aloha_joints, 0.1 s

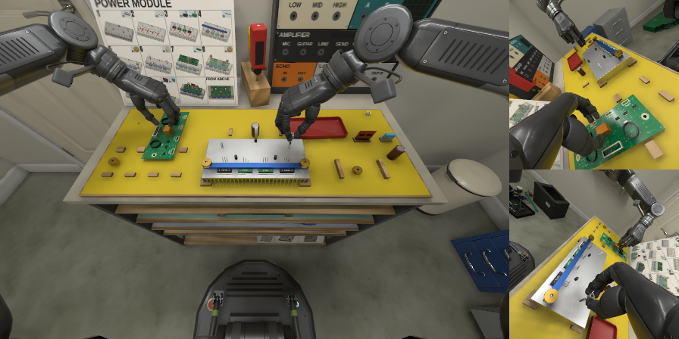R joints 121 44 -101 101 126 -60 -40, 484 -94 101, 0 -1 -100, 1 100 -1, 3, tips 16 36 124, 25 53 126, 6 55 125, -10 43 56, -22 42 51. L joints 120 47 -112 69 141 -77 -76, 569 270 64, -4 0 -100, 1 100 0, 29, tips 15 -25 124, 23 -69 125, 6 -69 125, -10 -40 66, -22 -39 60. Torso joints 150. Base. Head 0 45. Camera 181 1 410, 54 0 -84, 0 -100 0
[2.090, 0.829, -1.958, 1.206, 2.452, -1.351, -1.335, 0.30, 0.015, -0.025, 0.124, 0.023, -0.069, 0.125, 0.006, -0.069, 0.125, -0.010, -0.040, 0.066, -0.022, -0.039, 0.060, 2.117, 0.768, -1.757, 1.761, 2.203, -1.052, -0.694, 0.03, 0.016, 0.036, 0.124, 0.025, 0.053, 0.126, 0.006, 0.055, 0.125, -0.010, 0.043, 0.056, -0.022, 0.042, 0.051, 0.150, 0.000, 0.000, 0.000, 0.000, 0.785]

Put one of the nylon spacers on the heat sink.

[2.092, 0.830, -1.957, 1.207, 2.452, -1.352, -1.333, 0.31, 0.014, -0.025, 0.124, 0.023, -0.070, 0.125, 0.006, -0.069, 0.125, -0.010, -0.040, 0.066, -0.022, -0.039, 0.060, 2.103, 0.771, -1.767, 1.771, 2.196, -1.032, -0.708, 0.00, 0.017, 0.047, 0.120, 0.023, 0.047, 0.124, 0.006, 0.050, 0.123, -0.010, 0.042, 0.056, -0.022, 0.042, 0.051, 0.149, 0.000, 0.000, 0.000, -0.001, 0.785]
